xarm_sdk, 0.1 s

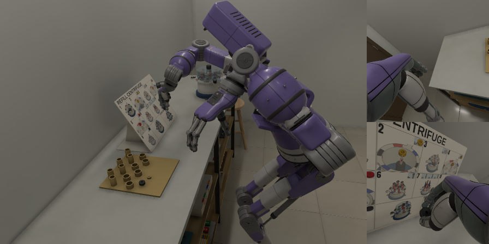R 494 -249 164, 0 0 -100, 46 -89 0, 18, tips 15 28 124, 24 61 126, 6 62 125, -10 43 56. L 331 400 340, 0 0 -100, -92 -39 0, 96, tips 15 12 123, 21 -106 124, 4 -106 125, -13 -107 122. Base. Camera 391 1061 731, 1 -89 -45, -100 2 -7
right.set_servo_cartesian([494.4, -248.8, 164.0, -179.8, 0.0, 27.2])
right.set_gripper_position(158)
right.move_thumb(15.1, 28.5, 124.3)
right.move_index(23.6, 61.0, 125.5)
right.move_middle(6.1, 61.6, 124.9)
right.move_ring(-9.9, 42.6, 55.9)
left.set_servo_cartesian([330.7, 399.7, 340.3, 179.9, 0.0, -67.1])
left.set_gripper_position(850)
left.move_thumb(15.1, 12.0, 123.1)
left.move_index(21.1, -105.7, 124.2)
left.move_middle(4.0, -106.2, 125.3)
left.move_ring(-12.5, -106.9, 121.5)
base.move(0.0, 0.0, 0.0)

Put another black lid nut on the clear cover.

right.set_servo_cartesian([494.6, -248.7, 164.0, -179.9, 0.0, 27.2])
right.set_gripper_position(30)
right.move_thumb(17.1, 44.6, 119.9)
right.move_index(21.8, 50.5, 121.8)
right.move_middle(5.6, 56.1, 122.6)
right.move_ring(-9.9, 42.3, 56.2)
left.set_servo_cartesian([330.2, 399.9, 340.4, 180.0, 0.0, -67.1])
base.move(-10.3, -29.7, -5.9)
